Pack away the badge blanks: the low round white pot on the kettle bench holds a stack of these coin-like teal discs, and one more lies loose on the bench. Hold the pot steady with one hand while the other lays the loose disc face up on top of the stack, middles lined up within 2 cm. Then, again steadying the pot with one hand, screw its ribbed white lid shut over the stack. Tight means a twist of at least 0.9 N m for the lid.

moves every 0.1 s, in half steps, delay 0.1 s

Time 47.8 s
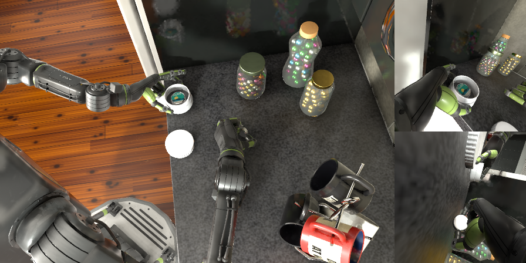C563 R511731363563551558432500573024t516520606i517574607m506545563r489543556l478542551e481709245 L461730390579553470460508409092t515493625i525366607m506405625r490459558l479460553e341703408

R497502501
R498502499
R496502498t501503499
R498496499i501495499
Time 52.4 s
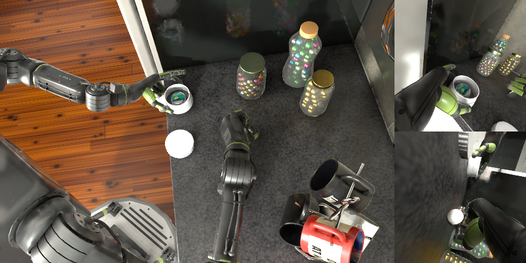C563 R515727365563552558432500573006t517531607i518561608m507544574r490540566l478539560e484707249 L461730390579553470460508409092t516492625i525366607m506405625r490459558l479460553e341703408

Rt501502498i501497498m500500498r500500499l501500499
Rt500501499i500499499m500499500r501500500l501500500
Rt500503499i500497499m500499499r500500499l500500499
Rt500501501i500502501m500500501r500500501l500500501
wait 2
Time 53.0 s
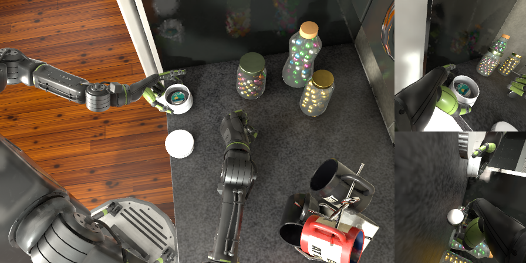C563 R515727365563552558432500573003t518534606i518559607m507543574r490540566l479539559e484707249 L461730390579553470460508409092t516492625i525366607m506405625r490459558l479460553e341703408

hold
hold
hold
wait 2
R495498497
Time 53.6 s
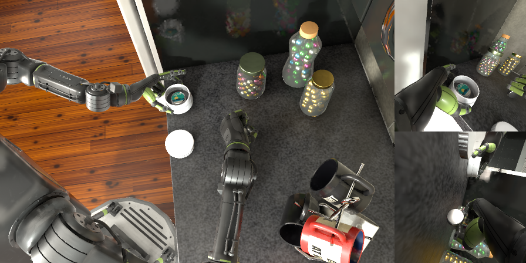C563 R515727365563552558432500573004t518533606i519561608m507544574r490540566l479539560e484707249 L461730390579553470460508409092t516493625i525366607m506405625r490459558l479460553e341703408

R493498496
R490498493
R488496489
R486496488
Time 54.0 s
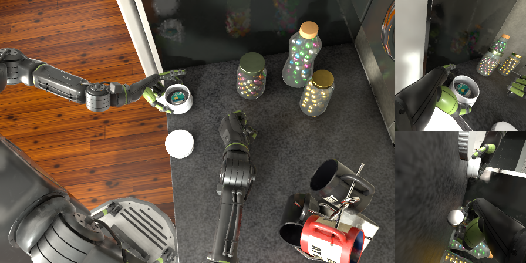C563 R514727365563552558432500573004t518533606i519561608m507544574r490540566l479539560e483707248 L461730390579553470460508409092t516493625i525366607m506405625r490459558l479460553e341703408

R484498487
R483498489
R486498488
R488498489
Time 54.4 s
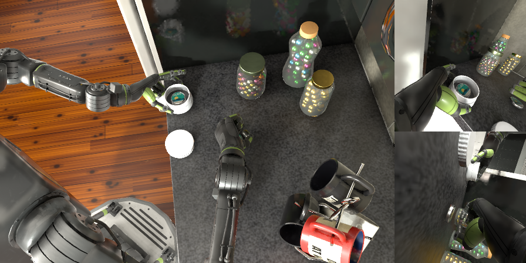C563 R511727362563552558432500573004t518533606i519561608m507544574r490540566l479539560e482707244 L461730390579553470460508409092t516492625i525366607m506405625r490459558l479460553e341703408

R487498491
R490500493
R493498496
hold
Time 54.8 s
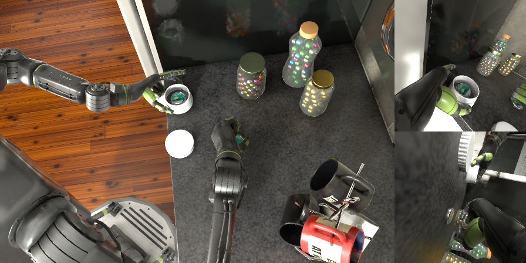C563 R509727360563551558432500573004t518533606i519561608m507544574r490540566l479539560e481707242 L461730390579553470460508409092t516493625i525366607m506405625r490459558l479460553e341703408

R496498498
hold
hold
hold
Rt500497504i498504506
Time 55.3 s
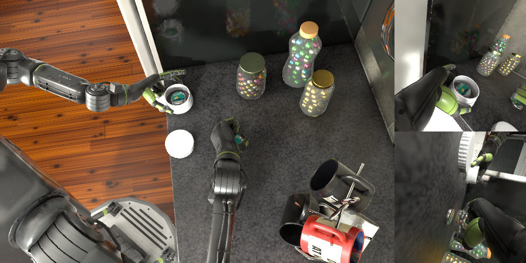C563 R509727360563552558432500573004t518533606i519561608m507544574r490540566l479539560e481706242 L461730390579553470460508409092t516493625i525366607m506405625r490459558l479460553e341703408

Rt500488513i496518516
Rt501468518i496534517
Rt498464513i499535509
Rt498472504i501525499
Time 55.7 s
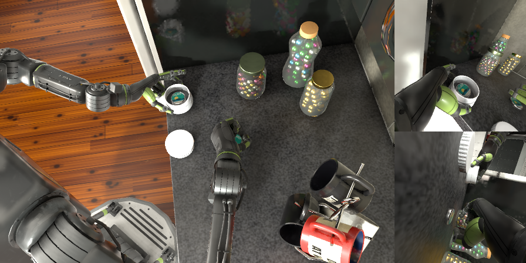C563 R509727360563552558432500573039t518512623i514589626m507544574r490540566l479539560e481706242 L461730390579553470460508409092t516492625i525366607m506405625r490459558l479460553e341703408

Rt497484498
Rt498492498
Rt499495499
hold
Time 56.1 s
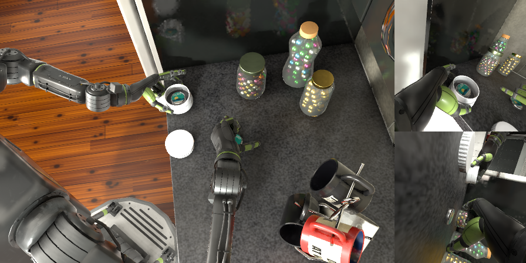C563 R509727360563552558432500573072t515488623i515606624m507544574r490540566l479539560e481706242 L461730390579553470460508409092t516493625i525366607m506405625r490459558l479460553e341703408

hold
R497496501498500504500t500502501i500496501
R496496498496502507500t500513502i500482502
R496494498492504511500
R496494498488504518500t500513500i500487500
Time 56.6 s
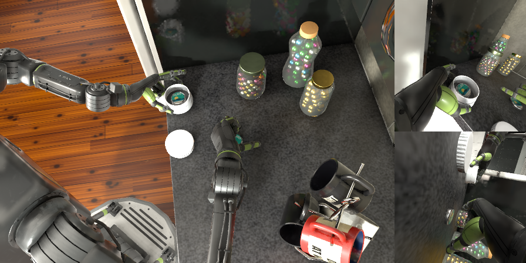C563 R508727359561555557433499574058t515495625i515594626m507544574r490540566l479539560e482706243 L461730390579553470460508409092t516492625i525366607m506405625r490459558l479460553e341703408

R496492498483506523500t500509500i500490500e514498524
R495492497481506526500t500510500i500495500e514498528
R494492499480506528500t500505500i500496500
R495494497480508528500t500503500
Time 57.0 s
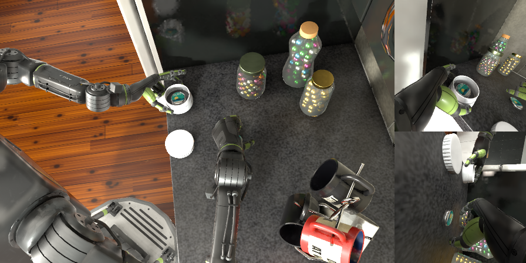C563 R508726359554569548435497576041t515507625i515583626m507544574r490540566l479539560e484706247 L461730390579553470460508409092t516493625i525366607m506405625r490459558l479460553e341702408

R496494498480508528500t500502500
R496492498480506528500t500503500
R496494498480506528500t500499500i500499500
R497494496480508528500t500503500i500494500m500500499r500500499l500500499
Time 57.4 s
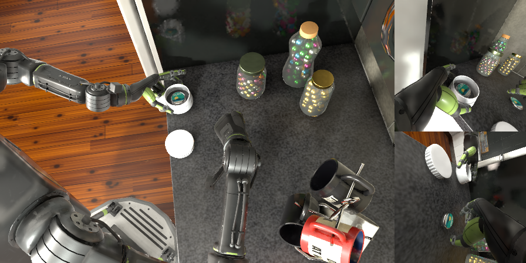C563 R507726358537587533441495581036t515511625i515581625m507544574r490540566l479539560e489703255 L461730390579553470460508409092t516493625i525366607m506405625r490459558l479460553e341702408

R496494498480508528500t500502500i500499500m499500500
R496494498480506528500t500504500i500497500
R496494498480506528500t500501500i500503500m500500501
R496494498480506528500r500500501l500500501
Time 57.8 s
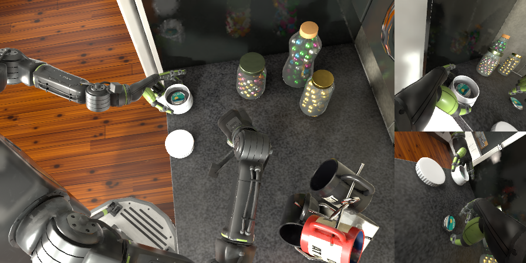C563 R506726357521596519446495584033t515513625i515578625m506544574r490540566l478539559e492702261 L461730390579553470460508409092t516492625i525366607m506405625r490459558l479460553e341702408

R496496498482506525500
R497496496485506519500
R496496498488504514500
R496496498493502510500
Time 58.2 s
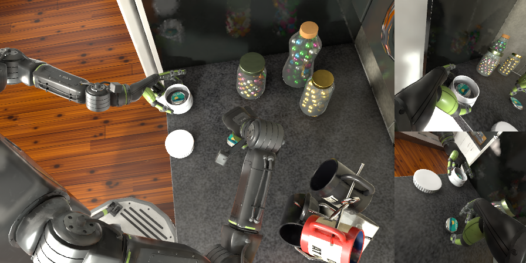C563 R505726356503600506450496587034t515513625i515581625m506544575r490540566l478539560e494700267 L461730391579553470460508409092t516493625i525366607m506405625r490459558l479460553e341702408

hold
hold
hold
hold
R497500501
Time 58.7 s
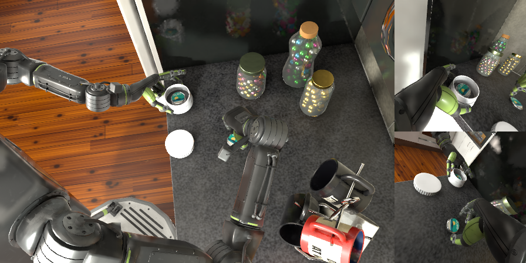C563 R505725356499600503451497587034t515513625i515581625m506544575r490540566l478539560e494700269 L461730390579553470460508409092t516492625i525366607m506405625r490459558l479460553e341702408

R496504503
R496510503
R496512503
R495514502
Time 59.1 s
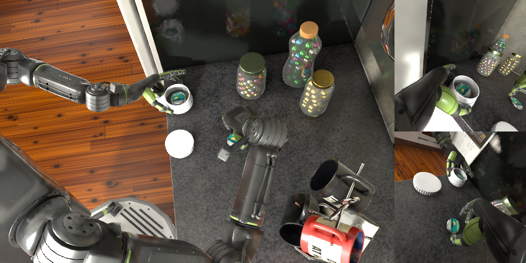C563 R505727356499600503451497587034t515513625i515581625m506544575r490540566l478539560e494701269 L461730390579553470460508409092t516493625i525366607m506405625r490459558l479460553e341702408

R495514502
R496510500
R498506499
hold
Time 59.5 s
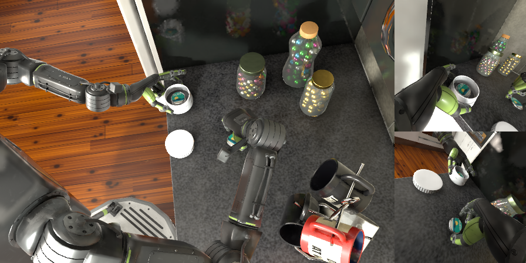C563 R504730357499600503451497587034t515513625i515581625m506544575r490540566l478539560e493702269 L461730390579553470460508409092t516493625i525366607m506405625r490459558l479460553e341702408

R497498501499500502500
hold
hold
hold
